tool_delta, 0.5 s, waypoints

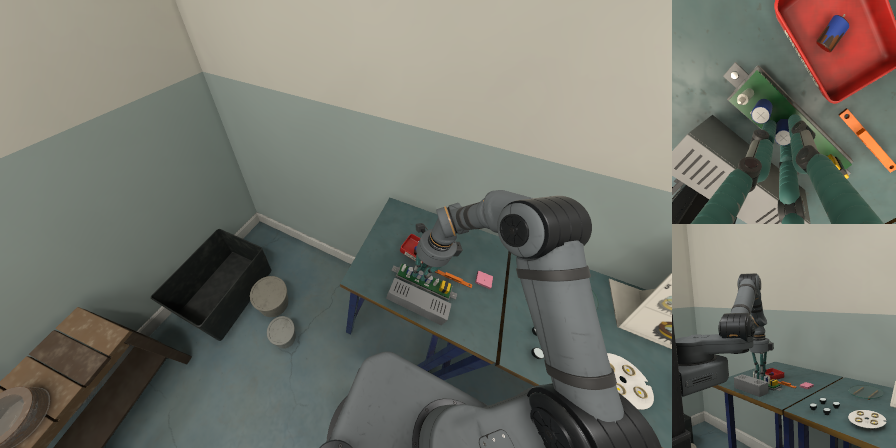R 296 767 391, 0 100 0, 51 0 86, 18. Camera 808, 0 78 63, 100 0 0

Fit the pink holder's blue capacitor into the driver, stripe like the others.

R500499519500500500491
